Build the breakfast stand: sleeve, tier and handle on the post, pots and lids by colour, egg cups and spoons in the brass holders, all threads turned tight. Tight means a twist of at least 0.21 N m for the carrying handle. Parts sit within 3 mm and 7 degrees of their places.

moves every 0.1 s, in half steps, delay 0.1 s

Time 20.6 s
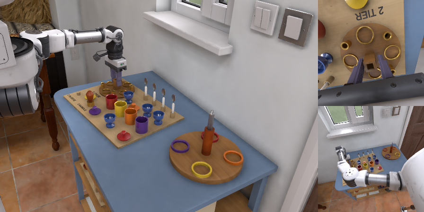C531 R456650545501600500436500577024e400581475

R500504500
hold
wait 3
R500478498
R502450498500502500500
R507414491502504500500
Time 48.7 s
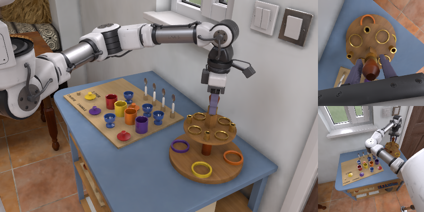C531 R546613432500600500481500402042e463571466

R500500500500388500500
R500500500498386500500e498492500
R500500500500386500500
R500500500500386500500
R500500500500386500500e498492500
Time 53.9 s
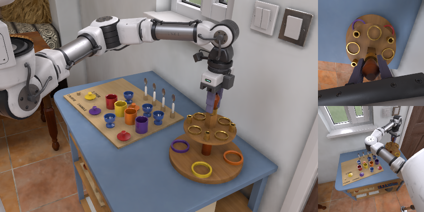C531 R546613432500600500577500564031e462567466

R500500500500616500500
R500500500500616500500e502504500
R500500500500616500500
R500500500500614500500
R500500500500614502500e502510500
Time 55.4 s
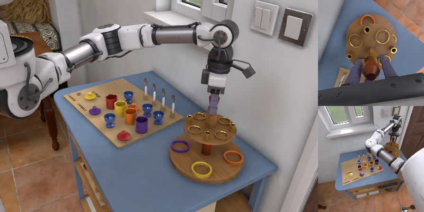C531 R546613432500600500479500402043e463572466

hold
R500500500500454500500e498492500
R500500500500410500500
R500500502502388500500e498492500
R500500500500386500500
R500500500500384500500e498490500
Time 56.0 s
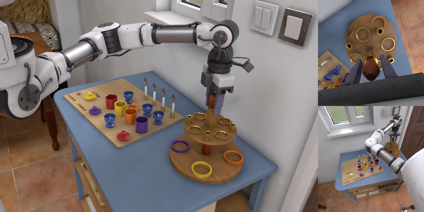C531 R546613432500600500548500412043e463571466

R500500500500384500500
R500500500500386500500e498490500
R500500498500386500500
R500500500500386500500e496486500
R500500500500386500500
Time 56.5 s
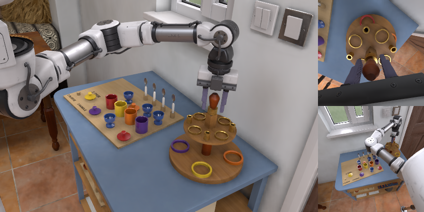C531 R546613432500600500600500496043e463568466

R500498502500386500500
R500500500500386500500e498492500
R500500500500384500500
R498500500500384500500e496488500
R500500500500386500500
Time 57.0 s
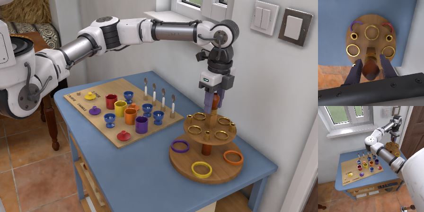C531 R546613432500600500555500583043e462566466

R500500500500386500500e500486498
R500500500500386500500
R500500500500386500500e498482498
R500500500500386500500
R500500500500384500500e498484498
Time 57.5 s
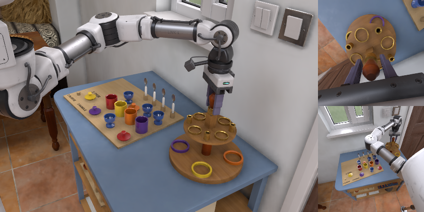C531 R546613432500600500458500591043e462563465

R500500500500384500500
R500500500500386500500e496482498
R500500500500386500500
R500500500500386500500e494482499
R500500500500386500500
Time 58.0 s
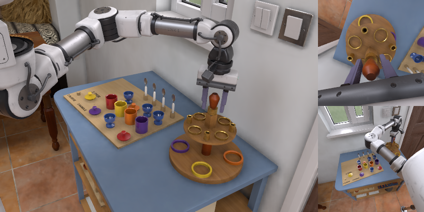C531 R546613432500600500402500521043e461559465

R500500500500386500500e496478496
R500500500500384500500
R500500500500392500476
R500500500500428500500
R500500500500470500500e496488498
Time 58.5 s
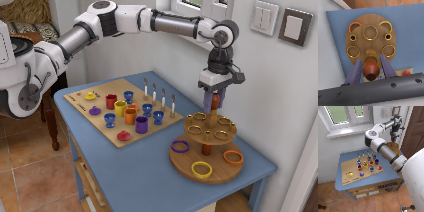C531 R546613432500600500430500428043e461555464

hold
R500498500502498500500
hold
hold
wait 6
R500498500500546498500
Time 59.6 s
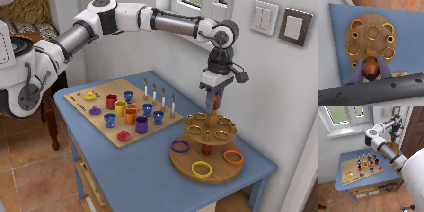C531 R546613432500600500433500426031e461553463

R500498500500592498500
R500498500500614500500e502518504
R500498500500614500500
R500498500500614500500e500518504
R500498500500616500500
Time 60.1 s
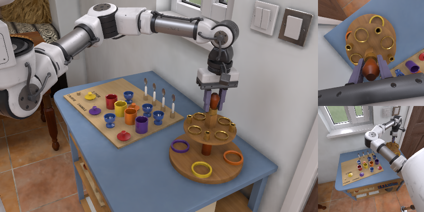C531 R546613432500600500400500499031e461559465

R500498500500616500500e502514502
R500498500500614500500
R500498500500614500500e502512502
R500498500500616500500
R500498500500616500500e504508500
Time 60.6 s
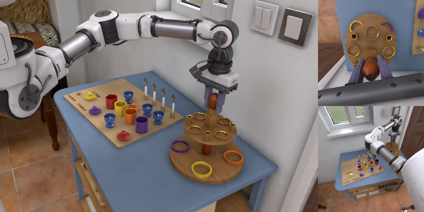C531 R546613432501600500447500585031e461563466

R500498500500614502500
R500498500500614502500
R500498500500616500500e500512502
R500498500500616500500
R500498500500614500500e502506500
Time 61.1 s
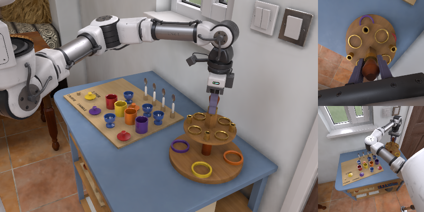C531 R546613432500600500536500593031e462566466

R500498500500614500500
R500498500500616500500e502506500
R500498500500616500500
R500498500500614502500e500504500
R500498500500614502500
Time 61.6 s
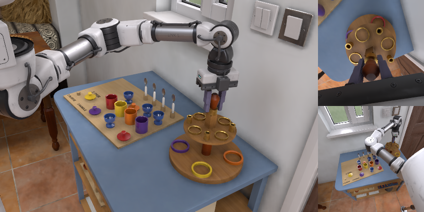C531 R546613432501600500600499507031e462569466

R500498500500616502500
R500498500500616502500e506506497
R500498500500610502500
R500498500500584502500
R500498500500556502500e504496498
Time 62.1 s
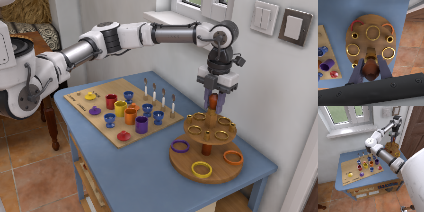C531 R546613432501600500560500420031e463571466

R500498500500542500500
R500498500502538500500
R500498500502538500500
R500498500502544500500
R500498500502568500500e500500500
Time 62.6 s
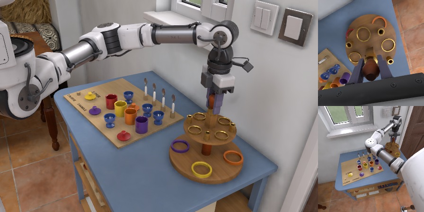C531 R546613432501600500526500404031e463572466

R500498500502588500512
R500498500502566500500
R500498500502530500500
hold
R500498500
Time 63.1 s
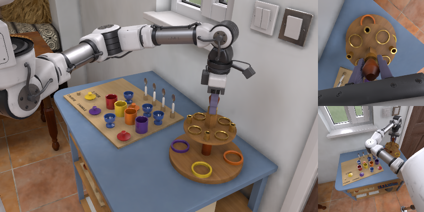C531 R546613432501600500478500402043e463572466

hold
hold
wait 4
R500502500
hold
hold
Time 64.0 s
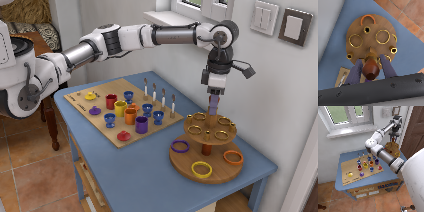C531 R546613432501600501478501402043e463572466

hold
R500500500500456500500e498490500
R500500500500410500500
R500498502500388500500
R500500500500388500500e498492500
R500500500500386500500
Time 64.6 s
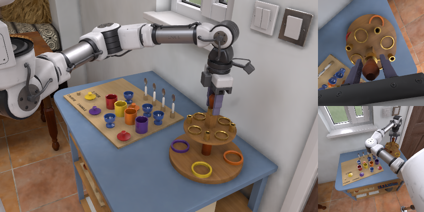C531 R546613432500600501538501407043e463571466

R500500500500386500500
R500500500500386500500e498492500
R500500500500388500500
R498500500500388500500e498488500
R500500500500386498500
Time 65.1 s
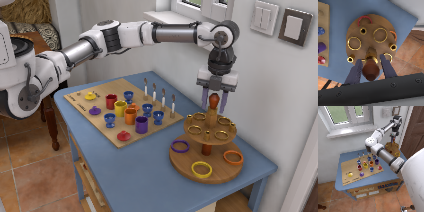C531 R546613432500600500596500473043e463569466

R500500500500386500500e498490500
R500500500500386500500
R500500500500388500500e496488500
R500500500500388500500
R500500500500386500500e500486498
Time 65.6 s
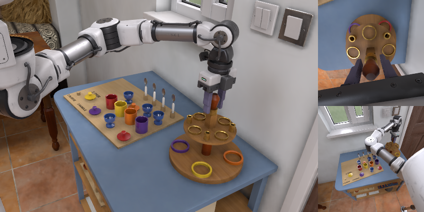C531 R546613432500600500567500574043e462567466

R500500500500386500500
R500500500500388500500
R500500500500394500476e496490500
R500500500500430500500
R500500500500468500500
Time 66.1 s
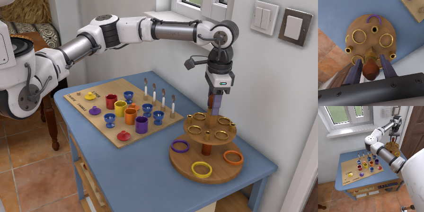C531 R546613432500600500476500597043e462564466

hold
hold
hold
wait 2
R500500500500542500500
R500500500500586500500e502504500
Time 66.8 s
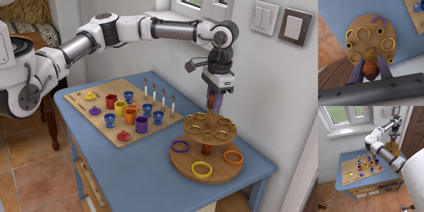C531 R546613432500600500472500596031e462565466

R500500500500606500500
R500500500500606500500
R500500500500606500500e504510500
R500500500500608500500
R500500500500608500500e502506500
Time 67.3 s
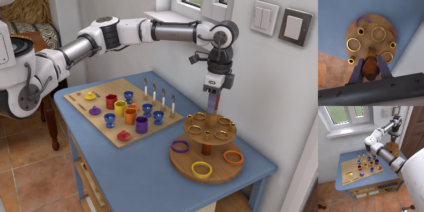C531 R546613432500600500552500585031e462567466

R500500500500606500500
R500500500500606500500e502506500
R500500500500606500500
R500500500500608500500e502506500
R500500500500604500500
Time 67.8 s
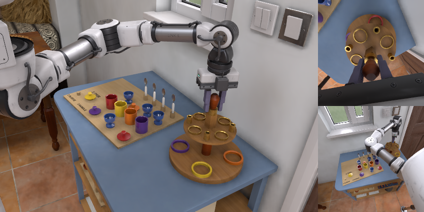C531 R546613432500600500600500497031e462569466

R500500500500582500500
R500500500500556500500
R500500500500544500500e504496498
R500500500500540500500
R500500500500526500500
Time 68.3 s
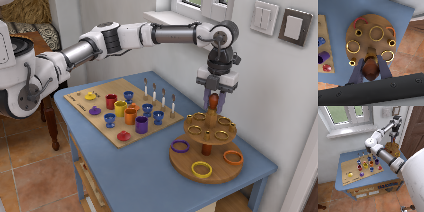C531 R546613432501600500580500441031e463570466

hold
hold
R500500500500504500515
hold
hold
hold
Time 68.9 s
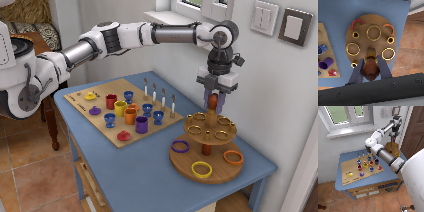C531 R546613432501600500576500435041e463570466

hold
hold
R500474500
R500444500e499452494
R496412500e495422490
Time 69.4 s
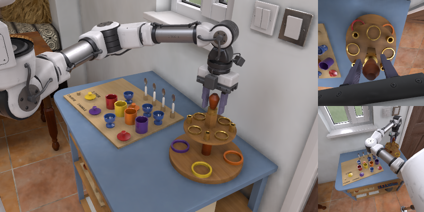C531 R546610432500600500575500434046e463567465

R488402503500500500485e491426491
R457430516e459442508
R424474527500498502500e422456525
R405520533496492504500e407488536
R404548531493484507500
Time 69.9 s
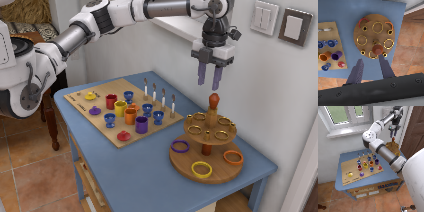C531 R535594435500600500576500435031e449553469

R408566528487476509500
R410568526483470514500e414546532
R410566524481466514500e410548526
R410566524479466512500e407546518
R410568524479466510500
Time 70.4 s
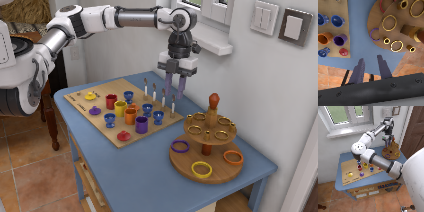C531 R513609441494599488588500452031e431563475

R412566526479466508500
R414564526479466508500
R414566526478466506500e393552492
R418568523478466504500
R422570521478468504500
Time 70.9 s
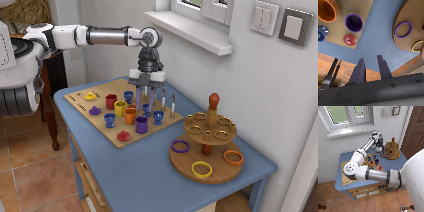C531 R488628448495594465599500485031e398580474

R433572518480470504500
R447570515482474502500e427552468
R467556509488482501500e456534478
R484540505494490501500
R494522503
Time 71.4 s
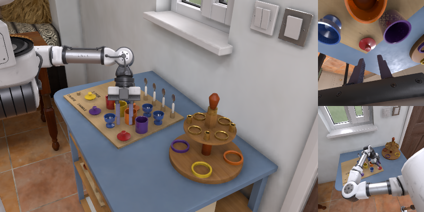C531 R474645452503587451600500507031e382592468

hold
hold
hold
R502512500
R502522500
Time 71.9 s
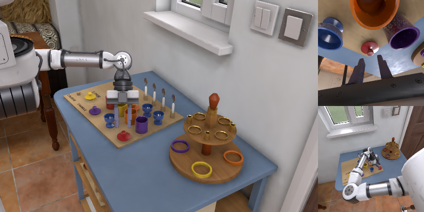C531 R474648452503587451600501508031e382593467

R500528500
R500526500500498500477
R500520500
R500512500
hold
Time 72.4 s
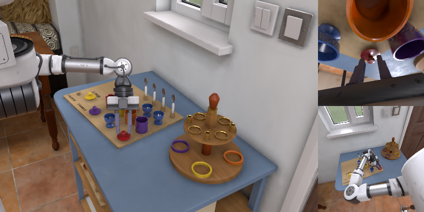C531 R474653452504587450600501509017e382596467

hold
hold
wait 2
R500478502502498500500e492484501
R499452506502494500500e488472501
R492428523500488500500e484462499
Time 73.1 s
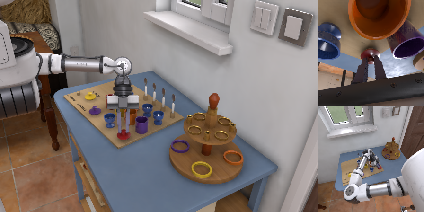C531 R474650452505587451600500510016e382595467

R486422545498484500500e478462496
R478436570498482500500e473466492
R472458589500482500500e477476492
R469474599500480500500e483484493
R467482601500480500500e485488493
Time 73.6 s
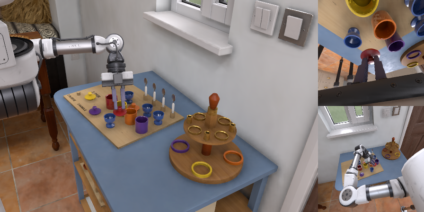C531 R468635471513587452596500526016e376586465

R467484601500480500500e492486497
R465486602502480500500e498486500
R467488601502480500500e502490502
R467492599500482500500e513494507
R473514585500484500500e515504507
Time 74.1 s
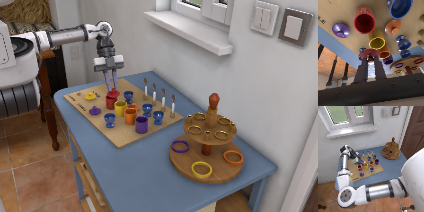C531 R459631497521587455590500543016e376583466

R480534564500486500500e512514505
R489542535e506514501
R495534512e502512500
R500520500502500502500e500506500
Re500504500
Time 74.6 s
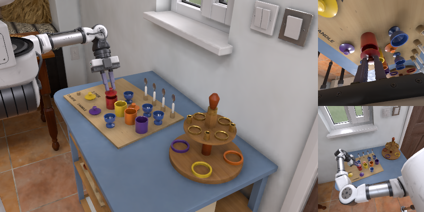C531 R456639506524587457587500549016e378586466

hold
hold
R500502500
R500504500
R500508502
R500510502
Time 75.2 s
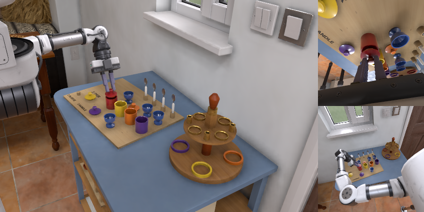C531 R456639506524587457587500549016e378587466

R500512500
R500512500
R500510500500500500540
R500506500500500500540
R500502500500500500540
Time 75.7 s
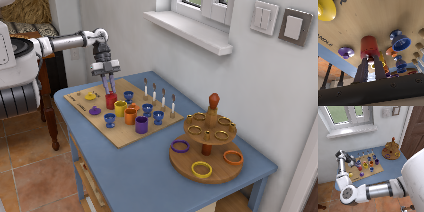C531 R456642506524587457587500549017e379589466

R500500500500500500539
hold
hold
hold
hold
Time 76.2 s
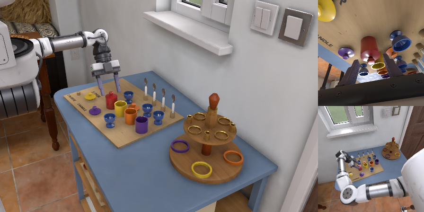C531 R456642506524587457587500549063e379589466

hold
hold
R500506498494500497500
R500512498487500493500
R502518496481500490500
R504520496477500486500
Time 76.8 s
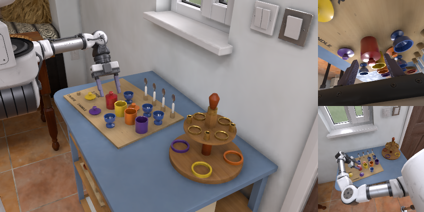C531 R456644506527582450587500549063e380592466

R504520496475498486500e522532504
R502520498475498486500e525526506
R502516498479500488500
R502514498483500491476
R502510498
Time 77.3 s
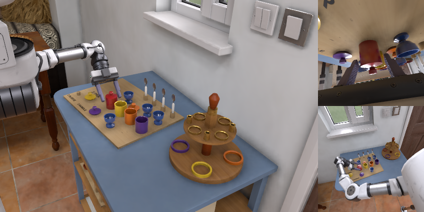C531 R456649505536567435587500549063e386599467

R500506500
R500504500500500500500
R500502500
hold
hold
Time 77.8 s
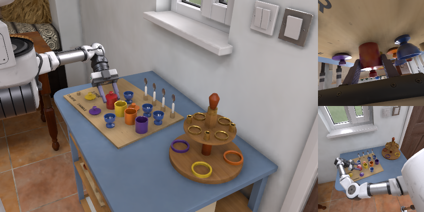C531 R457650505537566435587500549048e386600467

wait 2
R500476500
R502448500
R516420497e495462507
R533408491e505454514
R557406487e517458515
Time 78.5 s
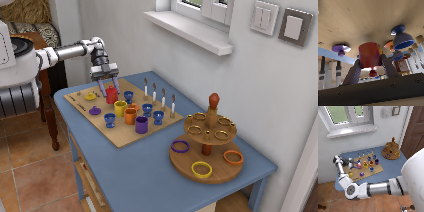C531 R458641505537566435587500549048e385596468

R571414484e530464517
R581422483e540468519
R583426481e546466520
R587430480e550466518
R588434478e552466515
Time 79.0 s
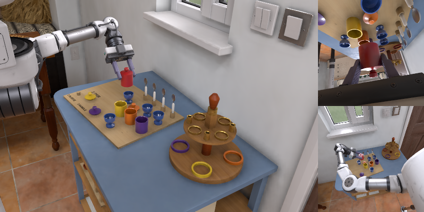C531 R478617500536566435587501549048e396584473

R592442474500502500500e562474515
R595452467e561480511
R599472461e561486509
R598490455e559492507
R596512449e557504505
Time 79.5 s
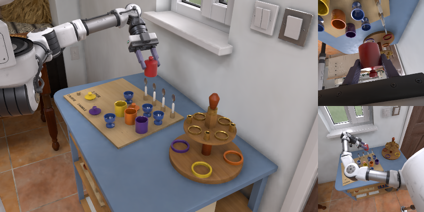C531 R503606492536567434588501548048e412579477

R592530446e550514502
R583548444500500498500e546526500
R575560445e542530498
R567570444e538536497
R563572444e538538495
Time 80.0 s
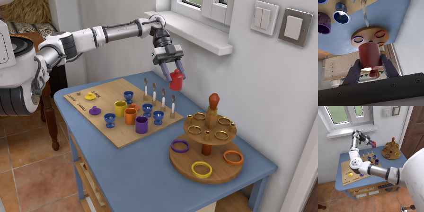C531 R525616478536566434588500548048e424585477

R563574444e539538492
R563572444e543538490
R563572442e545536488
R565566440e549532486
R561554440e549526486
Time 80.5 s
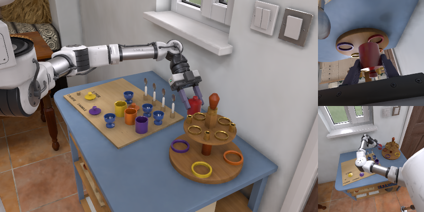C531 R542635463536566434588500548048e436595474

R555540445500500500500e547518486
R540524458
R527514469
R513506485
hold
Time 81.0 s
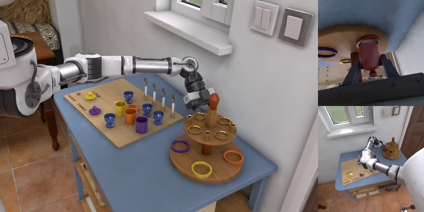C531 R553643452536566434588500548048e444598471

R500498500
R500498500
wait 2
R498502500
R498506502
R498510502
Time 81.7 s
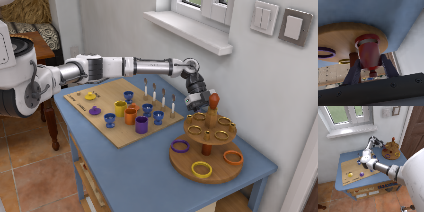C531 R553644452536566434588500548048e444598471

R500510502
R500510500
R500508500
R500508500
R500510500500500500514
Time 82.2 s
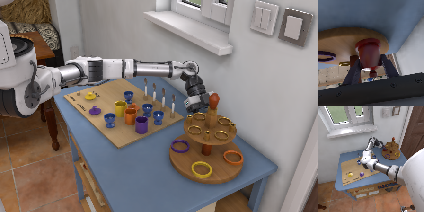C531 R553647452536566434588500548048e444600471

hold
hold
hold
hold
hold
